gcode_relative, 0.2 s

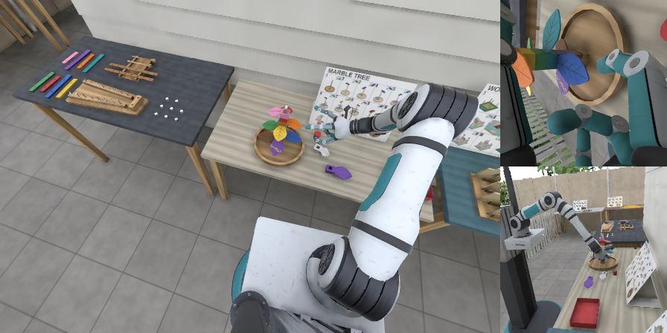R 675 30 878, 18 78 -61, -68 -35 -65, 94, tips 0 -107 138, 35 -11 147, -12 -17 93, -22 30 147, -97 -31 140. Camera 7 201 1649, 47 11 -88, 23 -97 0

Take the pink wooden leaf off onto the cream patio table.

G91 G1 X-2.7 Y22.6 Z40.2 A0.7 B0.1 C1.9 S93.4
